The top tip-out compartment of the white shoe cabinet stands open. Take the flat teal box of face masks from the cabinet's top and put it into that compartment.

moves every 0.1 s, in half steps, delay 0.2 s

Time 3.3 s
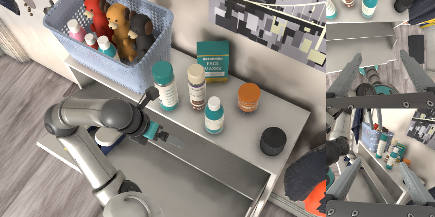C563 R521750274461511591590482541080e525807201 L479749349539591511581471448080e408738362

hold
R500494500 L500494500
R500482500e500482500 L500482500e500482500
R500466500e500466500 L500466500e500466500
R500454500e501454502 L500454500e500456497
R500452500e503454500 L500452500e502456496
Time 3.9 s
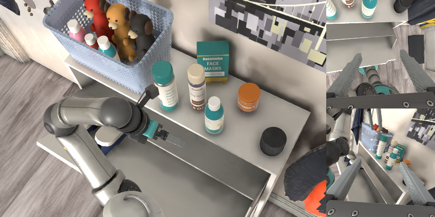C563 R521747275461511591590482541080e525805202 L479746349539591510581471448080e408736362

R500456500e500458500 L500456500e502458499
R500460500e500460500 L500460500e500460500
R500464500e499464498 L500464500e498462501
R500468500e497466500 L500468500e498464504
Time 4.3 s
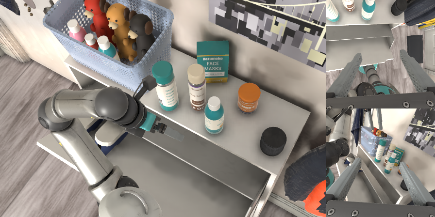C563 R521737274461511591590482541080e525795202 L479735349539591510581471448080e408727361

R500478500e496476498 L500478500e497472507
hold
R500498500
hold
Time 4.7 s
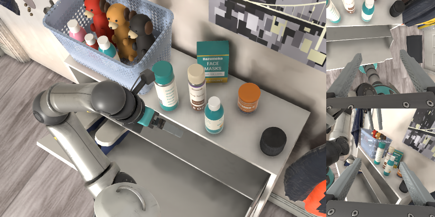C563 R521731275461511591590482541080e525788202 L479729349539591511581472448080e408719362

hold
L500498500
L503498508502502499500
L510502525503506498500
L519504548505512494500
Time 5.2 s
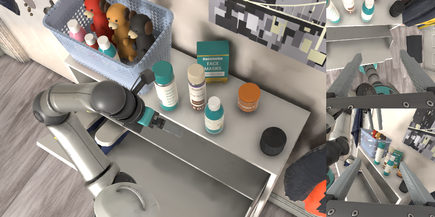C563 R521731274461511591590482541080e525788201 L479729349539591511580471448080e408719362

L529506573509518491500
L533508589511524492500e509532533
L533510596513526494500e513532532
L532510597513526494500e516532533
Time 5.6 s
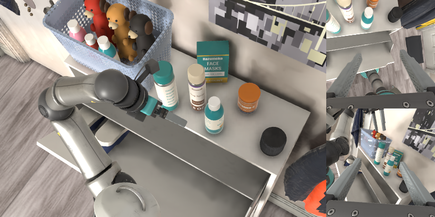C563 R521731275461511591590482541080e525788201 L484730361545589510573471438080e410725369

L531514600514526495500e516524526
L525516602512528496500e519522523
L520516601512528499500e526524526
L514520600513528501500e529520524
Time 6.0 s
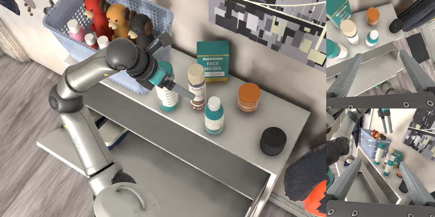C563 R521731274461511591590482541080e525788201 L490733381550586509559474424080e413730374

L510524601513528501500
L507526600513528501500
L501530599513528501500
L500534598514530500500
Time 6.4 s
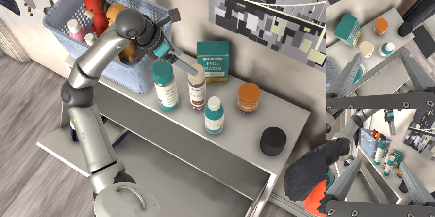C563 R521731275461511591590482541080e525788201 L493737403552585505541480411080e419734380

L499542596514530500500
L500552588516530501500
L503562574516530501500
L504564558513528501500
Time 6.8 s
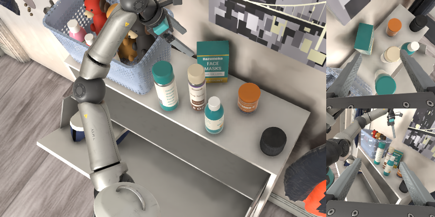C563 R521731274461511591590482541080e525788201 L494745425552585502520489403080e428734382

L505554538510522500500
L507538520506514501500
L503518508503506500500
hold
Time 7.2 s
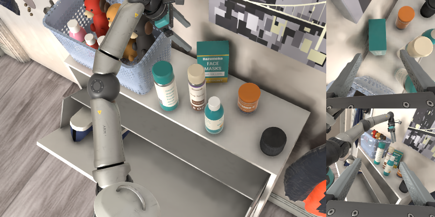C563 R521731275461511591590482541080e525788201 L495758438552586499500499400080e436737385

hold
hold
L513514501
L527530500500500497500
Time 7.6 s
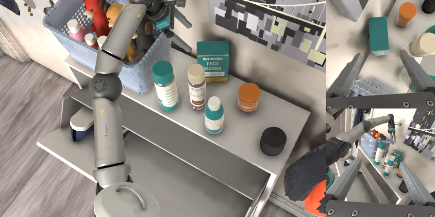C563 R521731274461511591590482541080e525788201 L495760439552586499498500400080e437738385

L540550501502502496500
L548562503
L546570502502500499500
L539568500500500497500
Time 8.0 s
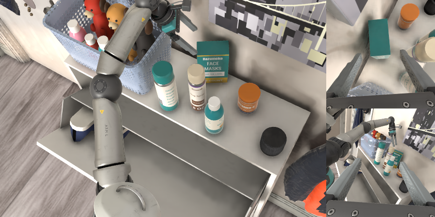C563 R521731274461511591590482541080e525788201 L500766439553585499497501400080e436742386

L526556499499500496500
L514544500498500497487
L507534500498500497500
L506528498
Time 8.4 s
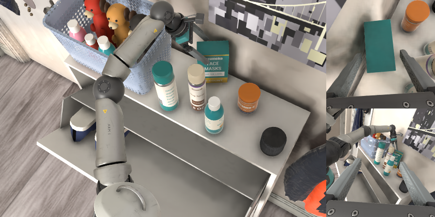C563 R521731275461511591590482541080e525788201 L509782439554584499497501400080e436749389

L504514499500500497500
hold
hold
hold
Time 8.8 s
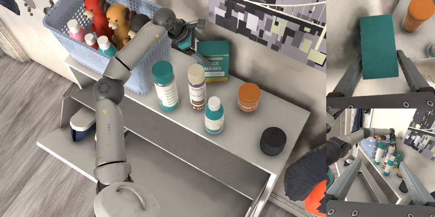C563 R521731275461511591590482541080e525788201 L510787439556583498497500400067e435752389

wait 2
L500500500500500500497
hold
L500500500500500500497
L500500500500500500497
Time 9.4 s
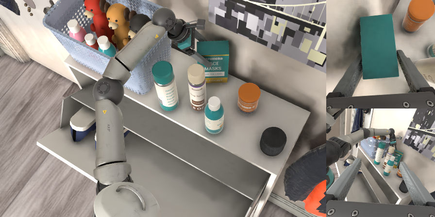C563 R521731275461511591590482541080e525788201 L510787439556583498497500400066e435752389

hold
L500500500500500500497
hold
L500500500500500500497
